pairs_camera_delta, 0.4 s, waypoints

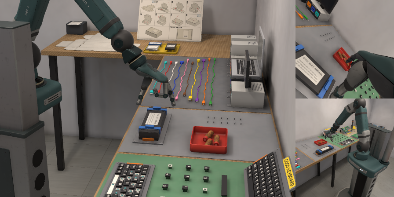R 29 13 1554, -1 97 23, 99 4 -14, 72, tips 13 -12 123, 16 105 124, 6 44 74. Base. Camera 681, 0 -94 -35

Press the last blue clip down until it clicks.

position x=-28 y=-28 z=+9 rotation rx=+0.0 ry=-0.9 rz=-0.3 grip=+1 thumb thumb_x=+2 thumb_y=+0 thumb_z=+0 index index_x=+0 index_y=+0 index_z=+0 middle middle_x=+0 middle_y=-1 middle_z=-1 | base forward=+0 left=+0 turn_left=+0.0
